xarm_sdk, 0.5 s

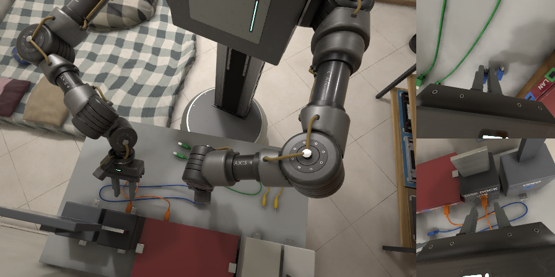R 647 -74 108, 62 19 -76, 27 -96 -2, 37. L 520 129 37, 3 1 -100, 92 39 3, 10. Base. Camera 632 200 885, -31 -16 -94, -45 89 0
right.set_servo_cartesian([646.9, -74.4, 108.4, -178.6, -40.2, 14.9])
right.set_gripper_position(284)
left.set_servo_cartesian([520.2, 129.0, 36.7, 178.4, 0.2, 113.2])
left.set_gripper_position(75)
base.move(0.0, 0.0, 0.0)

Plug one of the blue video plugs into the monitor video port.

right.set_servo_cartesian([627.9, -130.1, 127.2, -167.8, -39.5, 7.8])
left.set_servo_cartesian([556.5, 44.8, 99.9, 158.4, 0.7, 84.3])
left.set_gripper_position(0)
base.move(0.1, 0.0, 0.0)
